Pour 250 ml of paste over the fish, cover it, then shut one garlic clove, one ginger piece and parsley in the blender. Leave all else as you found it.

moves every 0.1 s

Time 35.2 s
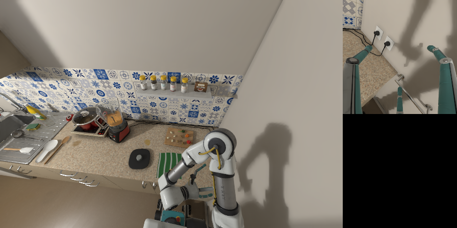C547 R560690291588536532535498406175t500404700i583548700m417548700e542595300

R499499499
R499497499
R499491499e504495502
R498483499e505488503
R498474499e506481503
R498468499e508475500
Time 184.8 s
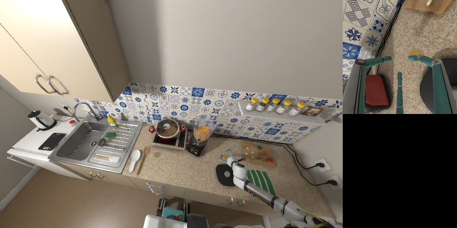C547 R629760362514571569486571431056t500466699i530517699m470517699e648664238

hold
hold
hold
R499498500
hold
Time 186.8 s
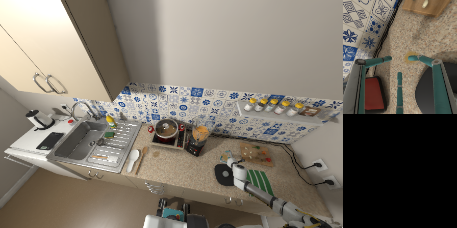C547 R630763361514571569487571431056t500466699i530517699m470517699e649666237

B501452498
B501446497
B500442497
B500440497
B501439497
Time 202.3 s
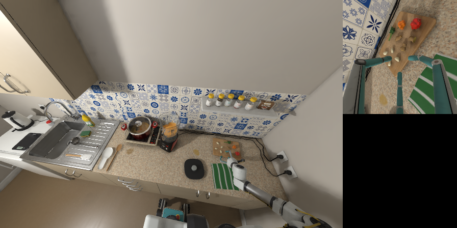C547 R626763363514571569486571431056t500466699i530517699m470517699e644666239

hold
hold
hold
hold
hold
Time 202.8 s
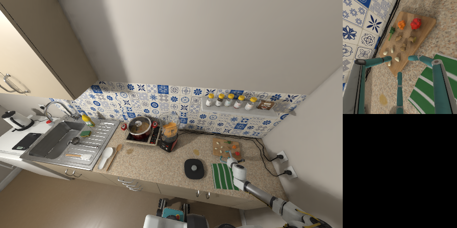C547 R626763363514571569486571431056t500466699i530517699m470517699e644666239

hold
hold
hold
hold
hold
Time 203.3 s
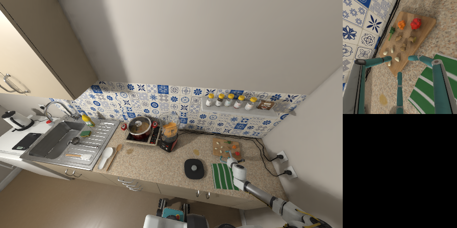C547 R626763363514571569486571431056t500466699i530517699m470517699e644666239

hold
hold
hold
hold
hold
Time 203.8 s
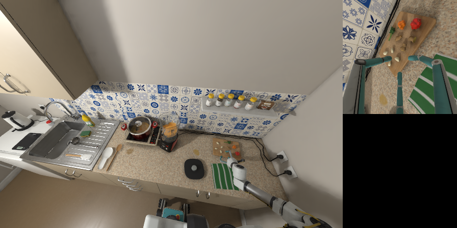C547 R626763363514571569486571431056t500466699i530517699m470517699e644666239

hold
hold
hold
hold
hold
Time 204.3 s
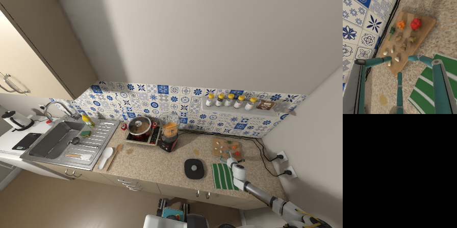C547 R626763363514571569486571431056t500466699i530517699m470517699e644666239

hold
hold
hold
hold
hold
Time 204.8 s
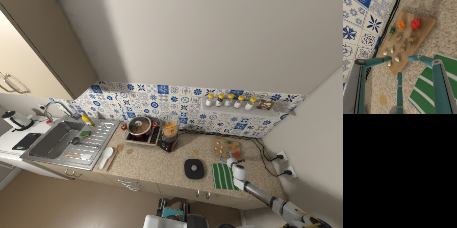C547 R626763363514571569486571431056t500466699i530517699m470517699e644666239

hold
hold
hold
hold
hold
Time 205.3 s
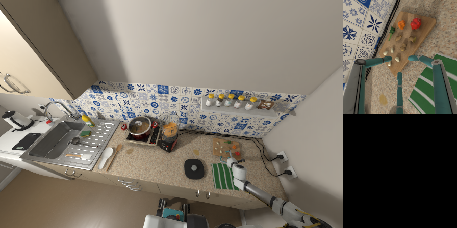C547 R626763363514571569486571431056t500466699i530517699m470517699e644666239

hold
hold
hold
hold
hold
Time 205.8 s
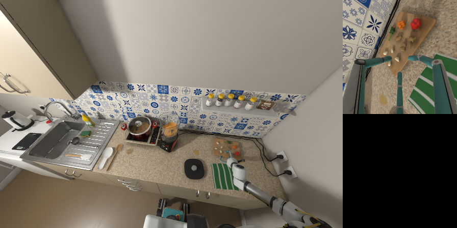C547 R626763363514571569486571431056t500466699i530517699m470517699e644666239

hold
hold
hold
hold
hold
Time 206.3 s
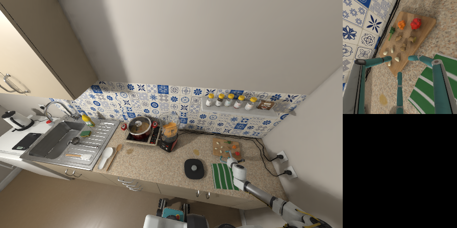C547 R626763363514571569486571431056t500466699i530517699m470517699e644666239

hold
hold
hold
hold
hold
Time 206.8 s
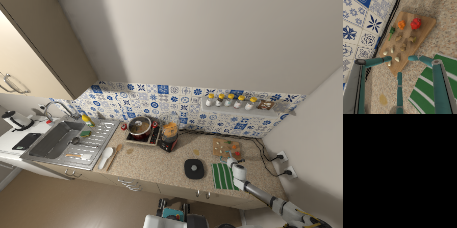C547 R626763363514571569486571431056t500466699i530517699m470517699e644666239

hold
hold
hold
hold
hold
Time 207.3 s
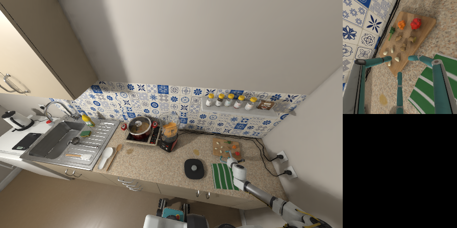C547 R626763363514571569486571431056t500466699i530517699m470517699e644666239

hold
hold
hold
hold
hold
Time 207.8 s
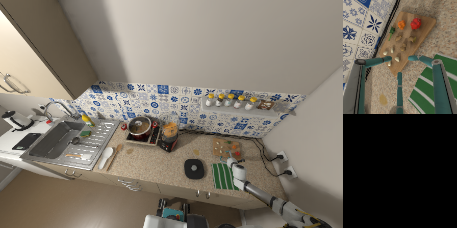C547 R626763363514571569486571431056t500466699i530517699m470517699e644666239

hold
hold
hold
hold
hold
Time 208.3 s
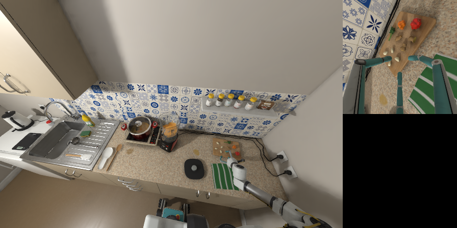C547 R626763363514571569486571431056t500466699i530517699m470517699e644666239

hold
hold
hold
hold
hold
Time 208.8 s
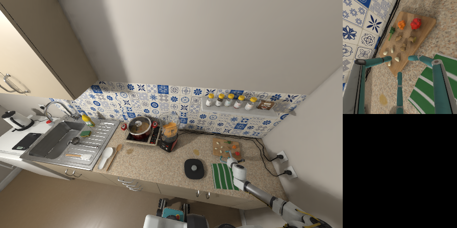C547 R626763363514571569486571431056t500466699i530517699m470517699e644666239

hold
hold
hold
hold
hold
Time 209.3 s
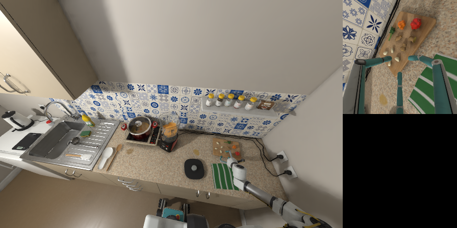C547 R626763363514571569486571431056t500466699i530517699m470517699e644666239

hold
hold
hold
hold
hold
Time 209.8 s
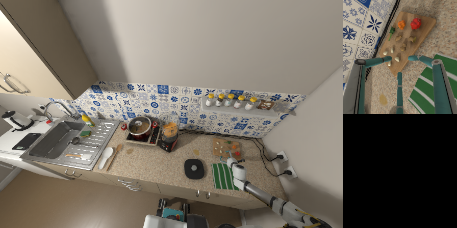C547 R626763363514571569486571431056t500466699i530517699m470517699e644666239

hold
hold
hold
hold
hold
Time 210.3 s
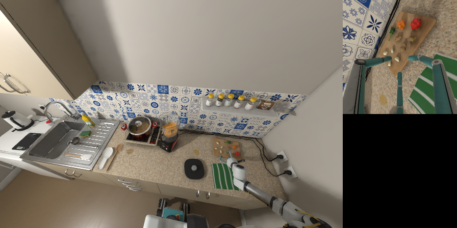C547 R626763363514571569486571431056t500466699i530517699m470517699e644666239

hold
hold
hold
hold
hold
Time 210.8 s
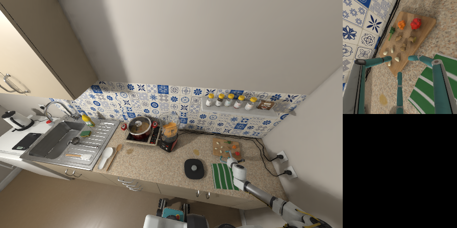C547 R626763363514571569486571431056t500466699i530517699m470517699e644666239

hold
hold
hold
hold
hold
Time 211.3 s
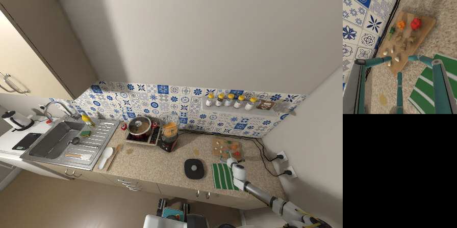C547 R626763363514571569486571431056t500466699i530517699m470517699e644666239

hold
hold
hold
hold
hold
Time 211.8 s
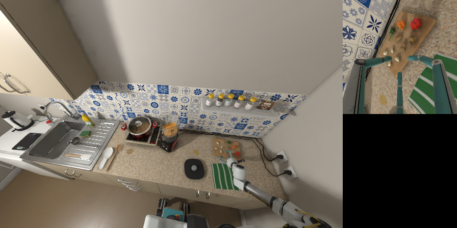C547 R626763363514571569486571431056t500466699i530517699m470517699e644666239

hold
hold
hold
hold
hold
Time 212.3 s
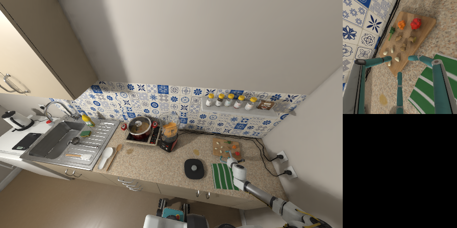C547 R626763363514571569486571431056t500466699i530517699m470517699e644666239

hold
hold
hold
hold
hold
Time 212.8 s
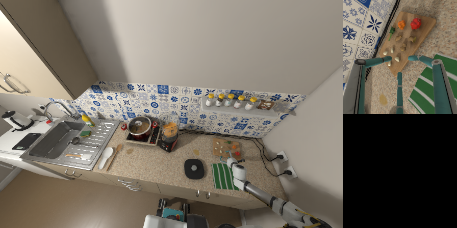C547 R626763363514571569486571431056t500466699i530517699m470517699e644666239

hold
hold
hold
hold
hold
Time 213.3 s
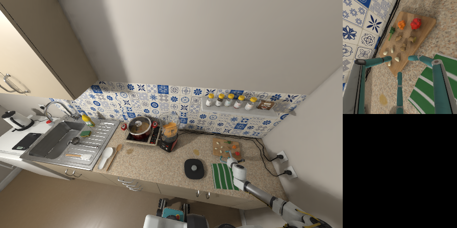C547 R626763363514571569486571431056t500466699i530517699m470517699e644666239

hold
hold
hold
hold
hold
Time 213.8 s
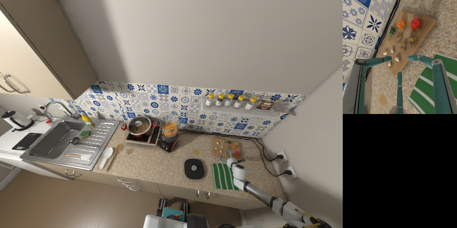C547 R626763363514571569486571431056t500466699i530517699m470517699e644666239

hold
hold
hold
hold
hold
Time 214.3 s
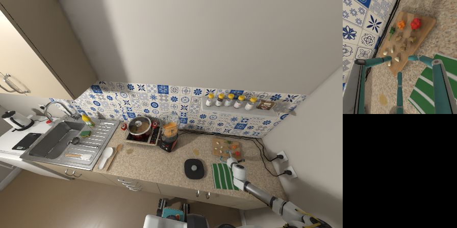C547 R626763363514571569486571431056t500466699i530517699m470517699e644666239

hold
hold
hold
hold
hold
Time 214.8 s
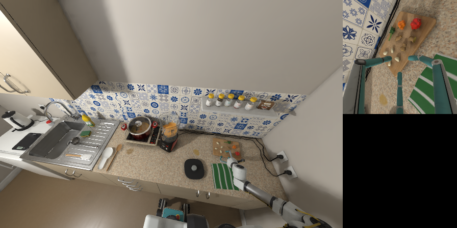C547 R626763363514571569486571431056t500466699i530517699m470517699e644666239

hold
hold
hold
hold
hold
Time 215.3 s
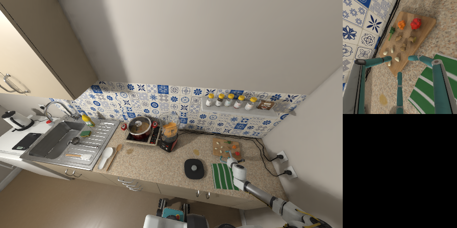C547 R626763363514571569486571431056t500466699i530517699m470517699e644666239

hold
hold
hold
hold
hold
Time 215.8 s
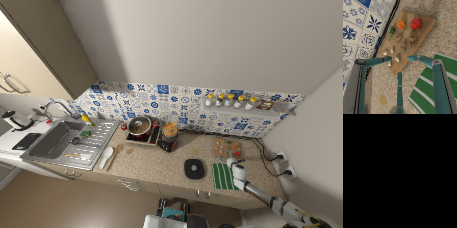C547 R626763363514571569486571431056t500466699i530517699m470517699e644666239

hold
hold
hold
hold
hold
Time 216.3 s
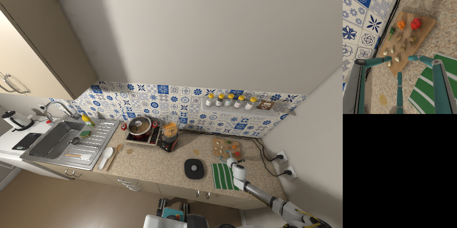C547 R626763363514571569486571431056t500466699i530517699m470517699e644666239

hold
hold
hold
hold
hold
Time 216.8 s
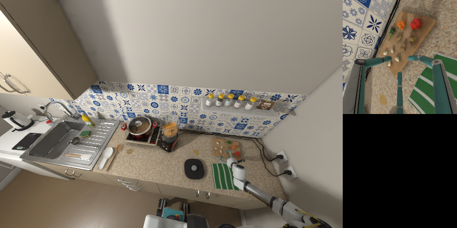C547 R626763363514571569486571431056t500466699i530517699m470517699e644666239

hold
hold
hold
hold
hold
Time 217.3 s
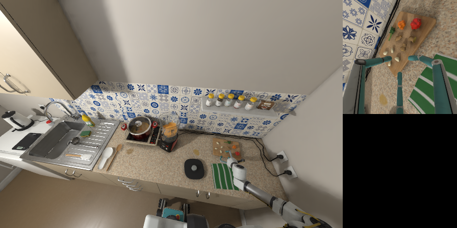C547 R626763363514571569486571431056t500466699i530517699m470517699e644666239

hold
hold
hold
hold
hold
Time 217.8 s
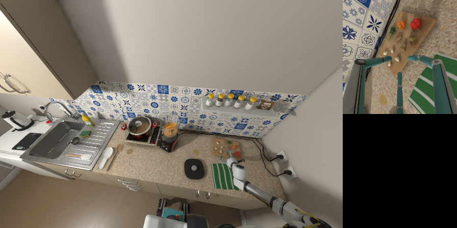C547 R626763363514571569486571431056t500466699i530517699m470517699e644666239

hold
hold
hold
hold
hold
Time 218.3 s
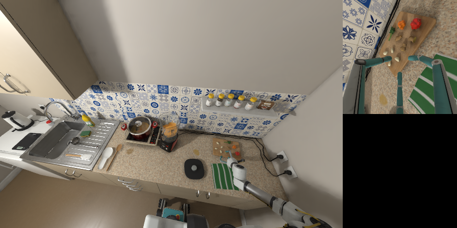C547 R626763363514571569486571431056t500466699i530517699m470517699e644666239

hold
R499502506500499500500t500504500i496498500m504498500
R498505514500497500500t500509500i491495500m509495500
R498510524500496500500t500502500i496498499m504498499e498507520
R498512530500495500500t500507499i490495498m510495498e496511527
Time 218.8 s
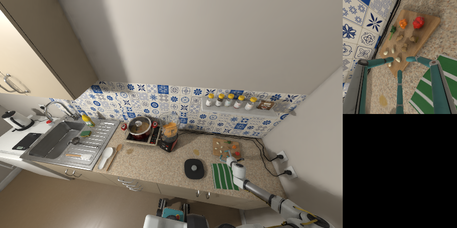C547 R626765365512571570487571430043t500473699i524514699m476514699e644667243

R498514532500494499500t500503500i497499500m503499500e495511530
R497514530500494499500t500503500i497498500m503498500
R498514523t500508498i491494498m509495498
R498514515t500501500i499499500m501499500
R499514507t500505499i494496499m506496499
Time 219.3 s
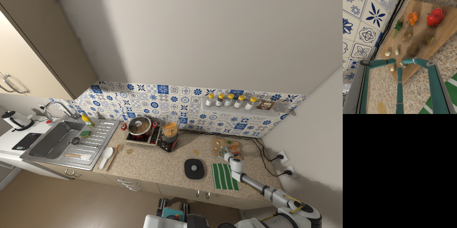C547 R626771377508571570493570429023t500480698i515508697m485509697e642671253

R498514503t500496502i506504502m494503502
R499509501
hold
hold
Ri503502501m497503501
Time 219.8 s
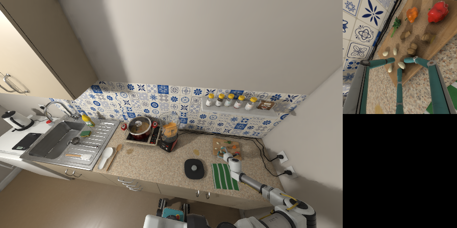C547 R626775379508571570493571430031t500477700i518510699m481510699e641673255

Ri503503501
Ri504503501
Rm496504501
Ri504504501
Ri504504502
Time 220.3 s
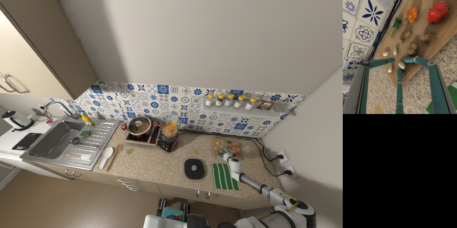C547 R626775379508571570493571430032t500477700i520510699m480510699e641673255

Ri504504502m496505502
R499501498
Rt500503500i500502501m500502501
R499502498t500508500i494497500m506498500
R499503499t500503500i498500500m501500500
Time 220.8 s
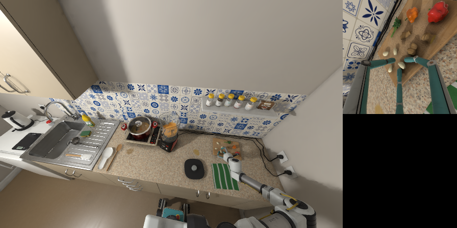C547 R626775379508571570493571430031t500478700i520510699m480510699e641673255

R499504499t500505498i492497498m508497498
R499504500t500508497i488495497m512495497
hold
Ri492498498
R498494499
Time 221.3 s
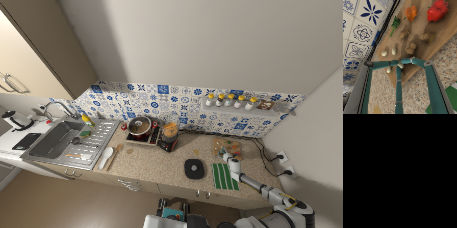C547 R626776379508571570493571430011t500490697i512503698m488503698e641674256

R497488499
R496480498
R496475498
R496475498
R496479499
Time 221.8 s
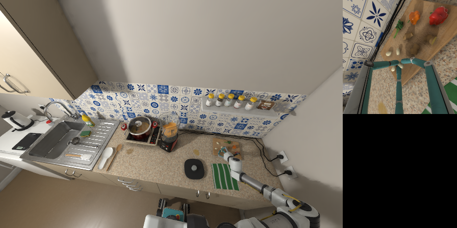C547 R625770378508571570493571430011t500490697i512504698m488504698e642670254

R497486499
hold
hold
hold
hold
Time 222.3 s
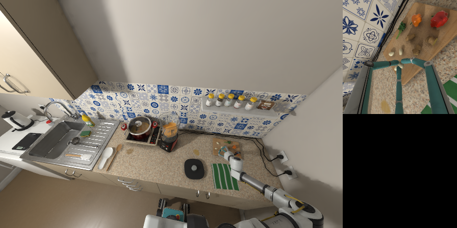C547 R624767378508571570493571430011t500490697i512504698m488504698e642669253

hold
hold
hold
hold
hold
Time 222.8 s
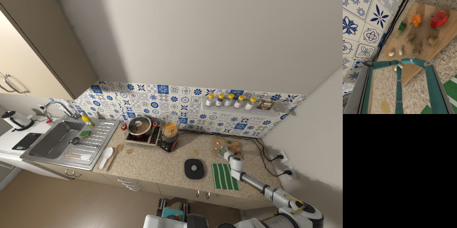C547 R624767378508571570493571430011t500490697i512504698m488504698e642669253

hold
hold
hold
hold
hold
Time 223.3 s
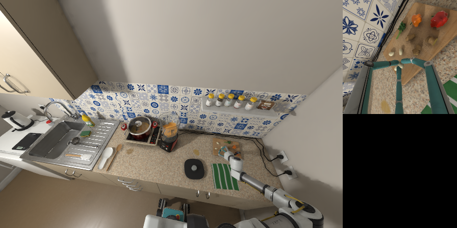C547 R624767378508571570493571430011t500490697i512504698m488504698e642669253

hold
hold
hold
hold
hold
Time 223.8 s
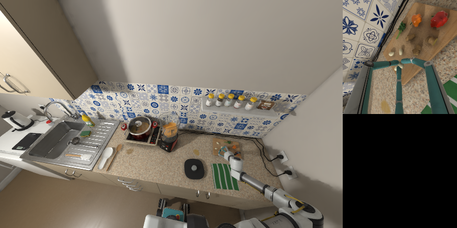C547 R624767378508571570493571430011t500490697i512504698m488504698e642669253

hold
hold
hold
hold
hold
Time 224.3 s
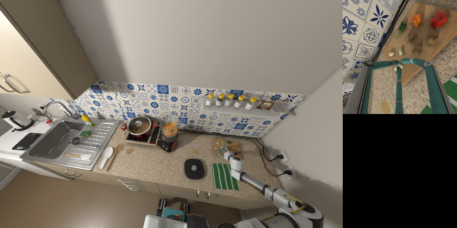C547 R624767378508571570493571430011t500490697i512504698m488504698e642669253

hold
hold
hold
hold
hold
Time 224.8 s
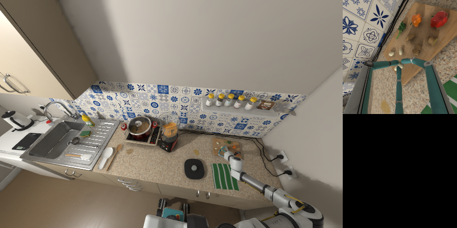C547 R624767378508571570493571430011t500490697i512504698m488504698e642669253

hold
hold
hold
R491490501
R483482503500502500500
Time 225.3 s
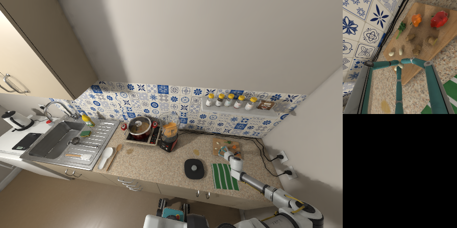C547 R624767378508571570493571430011t500490697i512504698m488504698e642669253

R469468506499504500500
R458458508498506501500e498492512
R448448510498507501500e496491519
R442442511498508501500e494487526
R438438511498509500500
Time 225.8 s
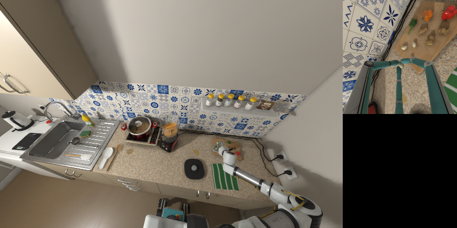C547 R609750382512572568486569429011t500490697i512504698m488504698e641665259

R436436512497509500500
R436436512497509500500
R437436512497509500500
R437436512497509500500e471467554
R437435512497509500500e468462553
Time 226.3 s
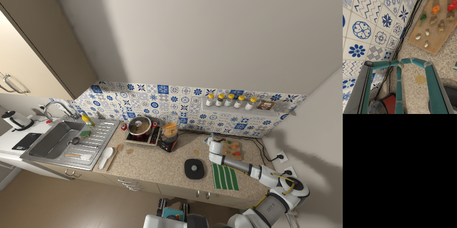C547 R584725387520574564477567429011t500490697i512504698m488504698e634655279

R436435512497509500500e463459552
R436435512498509501500e457459550
R437436512498509501500
R437436513498509500500
R436437513497509500500
